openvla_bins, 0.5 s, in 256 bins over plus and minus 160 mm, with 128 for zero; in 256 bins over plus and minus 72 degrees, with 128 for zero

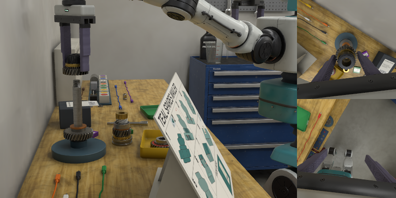R 406 -263 1611, -1 97 23, 84 -12 52, 128. L -205 -95 1100, -1 97 23, -71 -17 68, 73. Base. Camera 426, 1 -97 -23

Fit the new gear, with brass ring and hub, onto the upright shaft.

128 128 128 128 128 128 255 129 148 132 128 128 127 125 128 128 128
